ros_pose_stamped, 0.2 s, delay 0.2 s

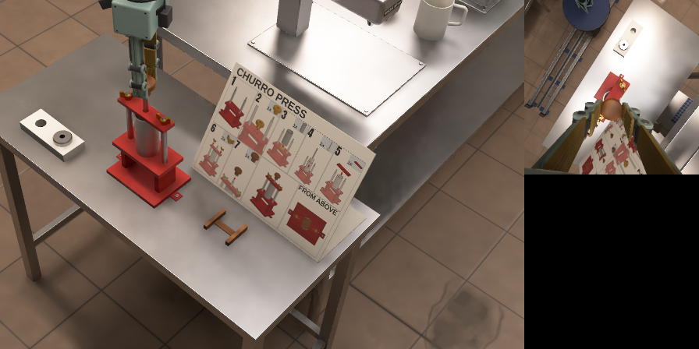R 675 -544 322, 0 0 -100, 91 42 0, 45. Camera -234 -1518 1514, 55 38 -75, 64 -77 8
pose: {position: {x: 0.6746, y: -0.5443, z: 0.3225}, orientation: {x: -0.537, y: -0.844, z: 0.002, w: 0.001}}
gripper: {position: 0.0455}

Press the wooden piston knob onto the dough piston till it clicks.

pose: {position: {x: 0.6745, y: -0.5442, z: 0.3028}, orientation: {x: -0.537, y: -0.844, z: 0.002, w: 0.000}}
gripper: {position: 0.0617}
